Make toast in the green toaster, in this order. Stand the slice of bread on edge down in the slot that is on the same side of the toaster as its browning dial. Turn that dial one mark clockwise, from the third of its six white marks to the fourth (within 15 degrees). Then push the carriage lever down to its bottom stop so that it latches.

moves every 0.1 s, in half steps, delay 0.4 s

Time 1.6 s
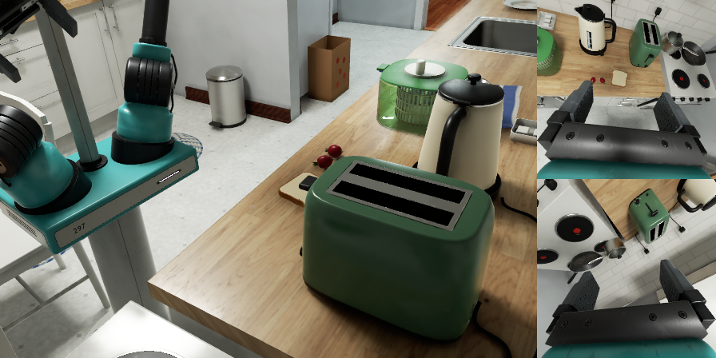C533 R423548415567569474563464568094 L481539512557554438432488427094

hold
R513508505500500503500
R532524514498500504500
R553540525498500507500
R569550534498498510500
R578556537500498511500
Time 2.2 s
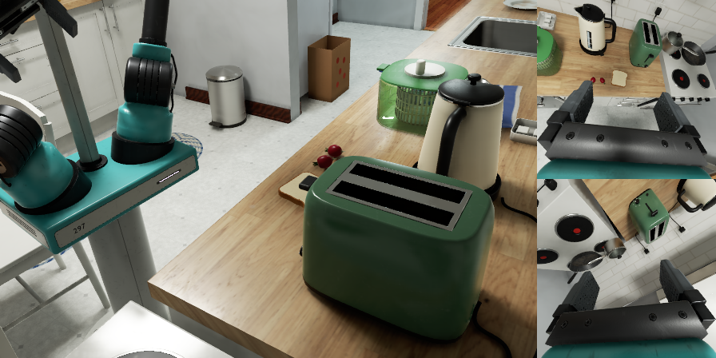C533 R423548415567570474564464568094 L481539512557554438432488427094

R579558539500498511500
R579558539498498510500
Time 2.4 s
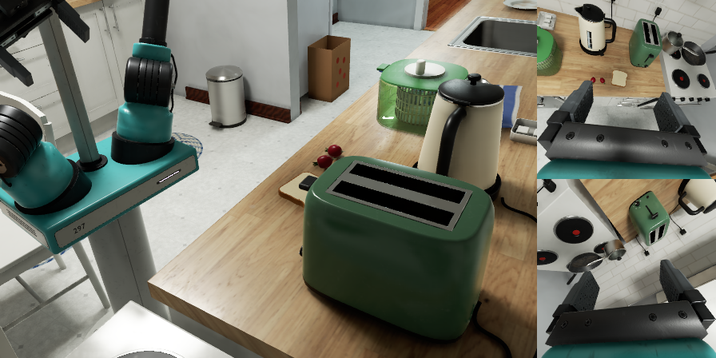C533 R429553418565571473565467569094 L481539512557554438432488427094

R578558540498498510500
R575558540498498510500
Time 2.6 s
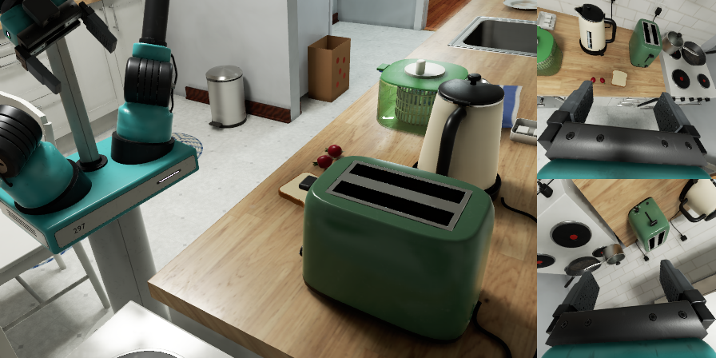C533 R437559422562574474565470569094 L481539512557554438432488427094

R579560541498498510500
R576558539497500508500
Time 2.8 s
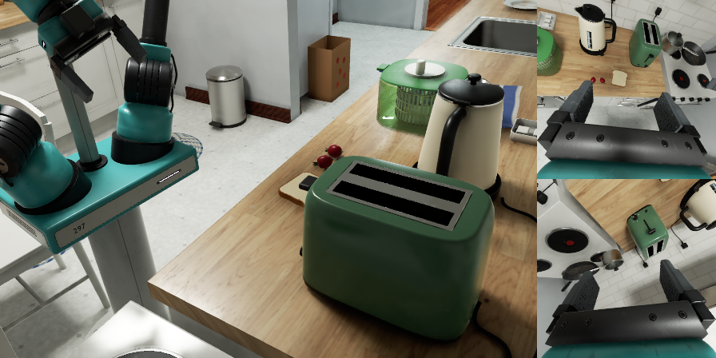C533 R446565426559576474566473570094 L481539512557554438432488427094

R576558539497500508500
R575558540498498510500
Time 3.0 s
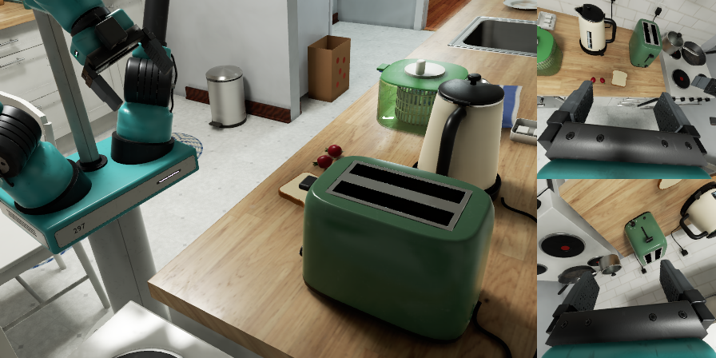C533 R454572431556579473567476570094 L481539512557554438432488427094

R576560539498498510500
R575560540497500508500
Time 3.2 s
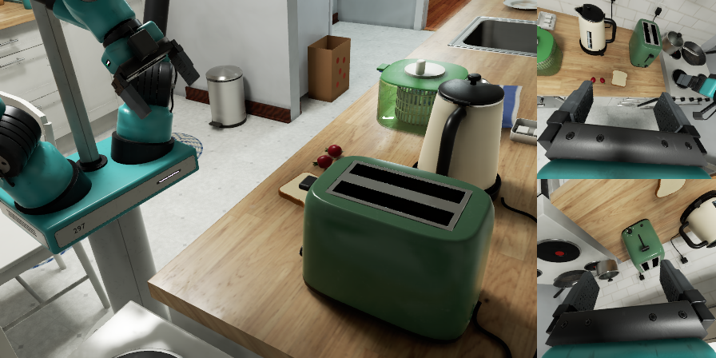C533 R463578435553580472568480571094 L481539512557554438432488427094

R575560540497500508500
R573560538495500507500
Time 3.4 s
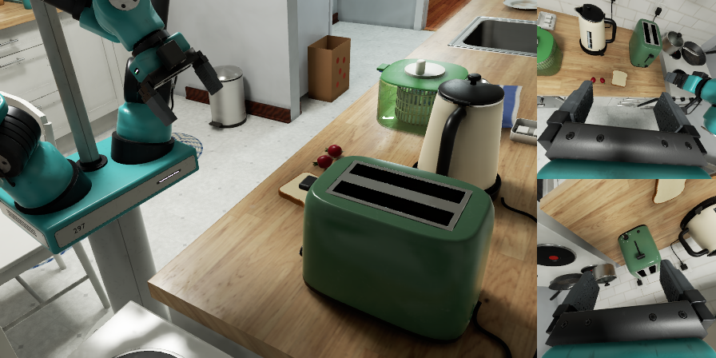C533 R471585439550582472568483571094 L481539512557554438432488427094

R573560538495500507500
R573560541497498508500
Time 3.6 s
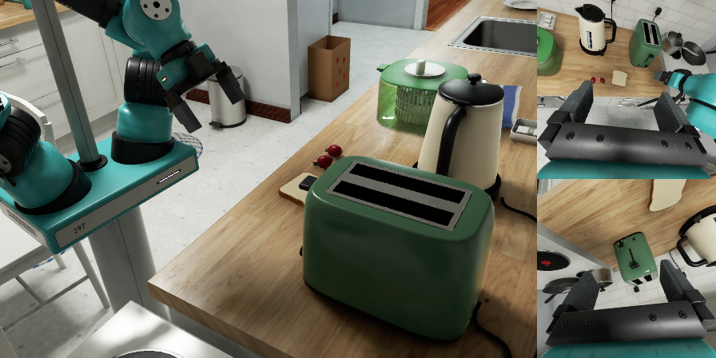C533 R479591444547583471569486571094 L481539512557554438432488427094

R573560541497498508500
R572562540495500507500
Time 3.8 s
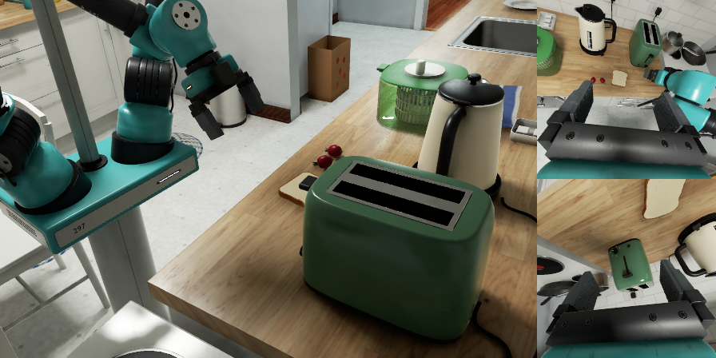C533 R488598448544584470569489572094 L481539512557554438432488427094

R571562538495500507500
R561552534495500507500
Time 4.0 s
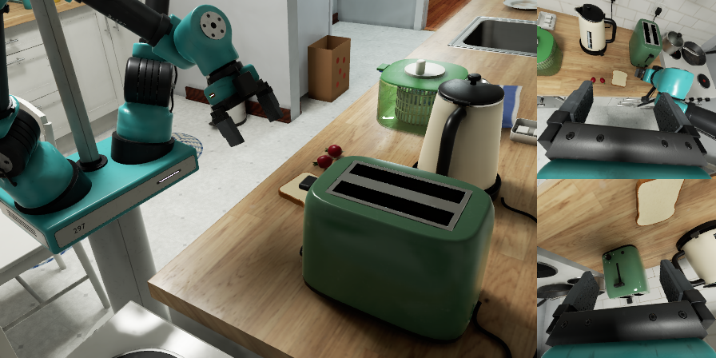C533 R496604452542585469569493572094 L481539512557554438432488427094

R547540527
R528522515499500501500
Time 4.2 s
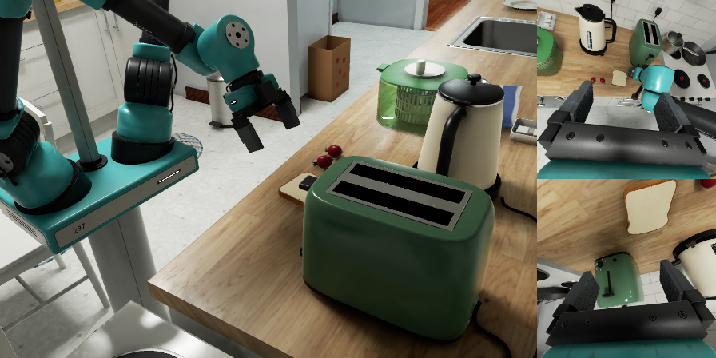C533 R504611457539586467569496572094 L481539512557554438432488427094

R510508505
hold
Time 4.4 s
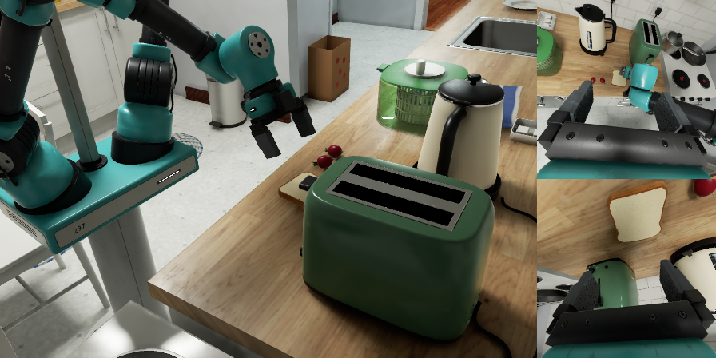C533 R511617460536587466569499572094 L481539512557554438432488427094

hold
R503502497500500500460
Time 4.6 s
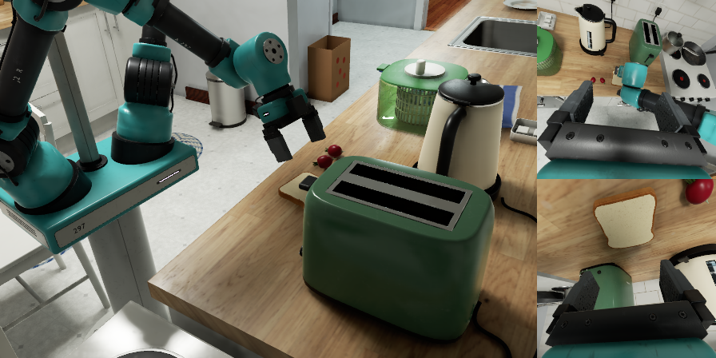C533 R514620462536587466569500572094 L481539512557554438432488427094

R518516484500500500460
R535534467500500500460
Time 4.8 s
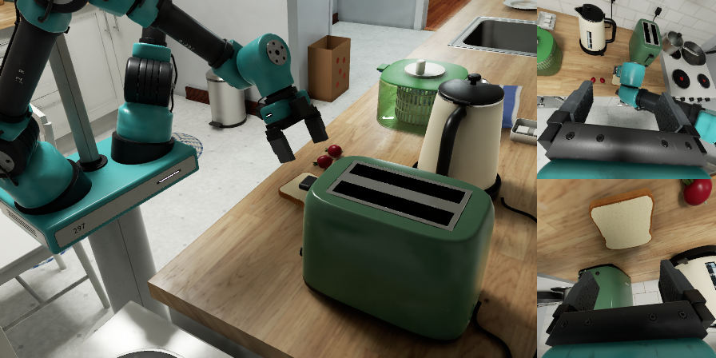C533 R514620462536587465569500572094 L481539512557554438432488427094

R553550451500500500466
R562558446
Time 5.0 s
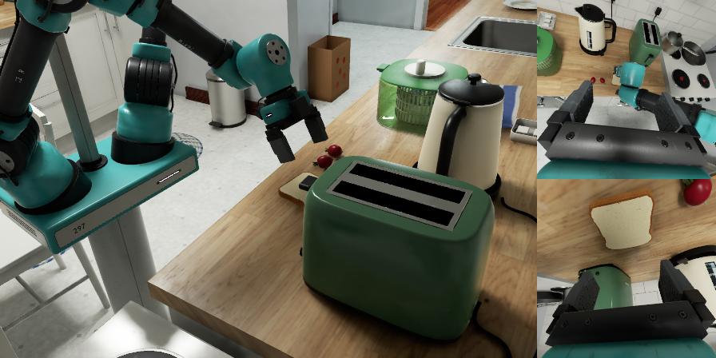C533 R514621462536587465569500572093 L481539512557554438432488427094

R560566447
R550562457
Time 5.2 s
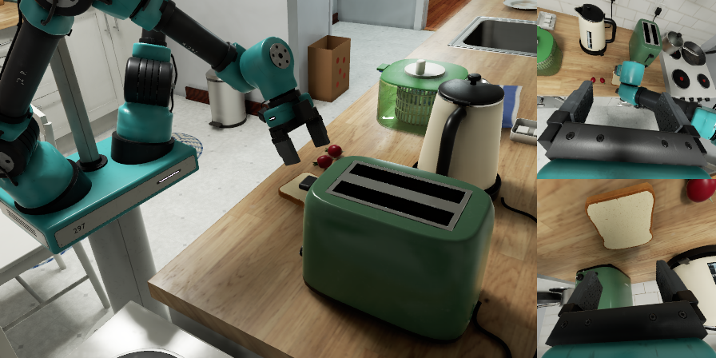C533 R518624459536587466569500572074 L481539512557554438432488427094

R532556473
R510546491
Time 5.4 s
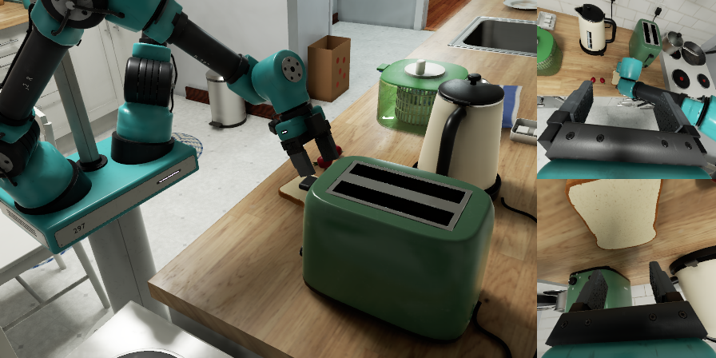C533 R525631453535587466569500572056 L481539512557554438432488427094

R494526508
R481508518499498499500
